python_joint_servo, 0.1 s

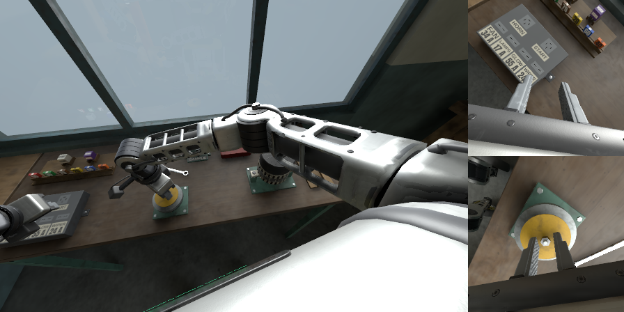R joints 69 -9 -97 66 -108 79 -49, 399 114 854, 1 0 -100, 80 60 1, 24. L joints 49 84 -76 124 -148 62 86, 410 405 926, 52 27 -81, 45 -89 0, 42. Torso joints 476. Base. Head -20 52. Camera 111 -26 1342, 58 -21 -79, -34 -94 0
right.servo_j([1.205, -0.151, -1.686, 1.158, -1.890, 1.376, -0.849])
right.gripper.move(0.024)
left.servo_j([0.852, 1.469, -1.334, 2.158, -2.585, 1.079, 1.496])
left.gripper.move(0.042)
torso.move(0.476)
base.move(0.000, 0.000, 0.000)
head.move(-0.349, 0.906)

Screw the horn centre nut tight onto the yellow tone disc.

right.servo_j([1.218, -0.152, -1.708, 1.157, -1.866, 1.358, -1.334])
left.servo_j([0.850, 1.467, -1.335, 2.156, -2.588, 1.077, 1.498])
torso.move(0.477)
